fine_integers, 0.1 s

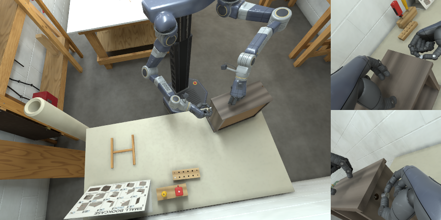R 510 -147 1019, 15 96 -26, 99 -15 0, 3, tips 18 33 106, 19 58 108, 6 45 64, -10 43 57, -22 42 51. L 534 -38 1094, 0 0 -100, -76 65 0, 44, tips 15 -17 124, 24 -76 125, 6 -77 125, -10 -40 66, -22 -39 60. Base. Camera 792 -545 2031, -38 13 -91, 48 87 -8
50955,-14730,101857,-15250,-13072,-11751,301,1752,3342,10636,1870,5768,10850,642,4519,6356,-1021,4305,5678,-2218,4171,5130,53407,-3823,109397,13134,-28498,-2,4421,1477,-1731,12446,2358,-7640,12492,610,-7664,12501,-978,-3988,6623,-2154,-3872,5978,0,0,0

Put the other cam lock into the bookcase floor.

51063,-14160,101783,-15248,-13062,-11749,0,1748,3603,10484,1953,5270,10565,644,4521,6349,-1029,4317,5667,-2182,4176,5119,53403,-3807,109365,13171,-28474,18,4382,1491,-1719,12446,2356,-7645,12489,608,-7670,12497,-983,-3986,6616,-2134,-3866,5979,20,-10,0
